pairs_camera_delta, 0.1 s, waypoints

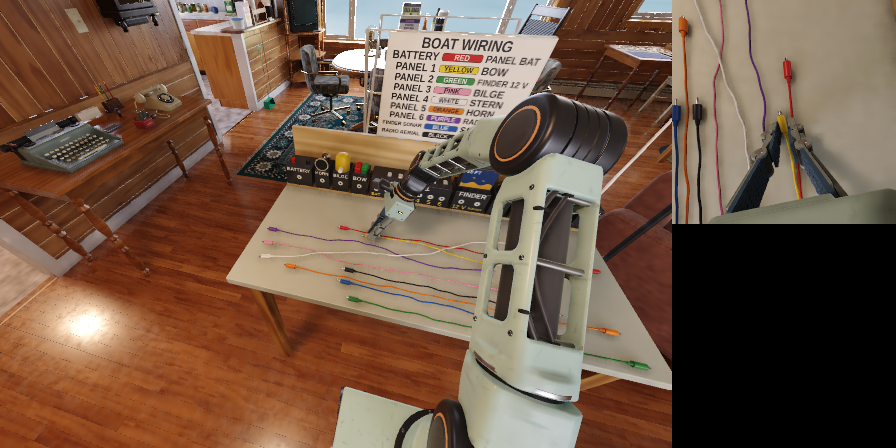R 123 27 826, -38 61 69, 10 -72 69, 13. Base. Camera 637, 0 -70 -72

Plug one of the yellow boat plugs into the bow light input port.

position x=-1 y=+2 z=+0 rotation rx=+0.0 ry=+0.1 rz=-0.3 grip=-5 | base forward=+0 left=+0 turn_left=+0.0
